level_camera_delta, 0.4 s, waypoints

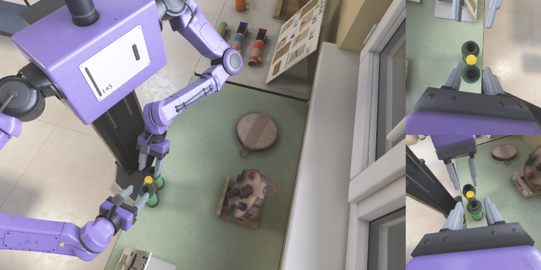R -225 850 265, 34 57 74, 91 0 -42, 48. L -200 880 363, -23 83 -51, -91 0 41, 48. Base. Camera 1041, -2 87 49, 100 2 0

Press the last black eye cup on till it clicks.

R500501500 L486458515479501510500 B500500500
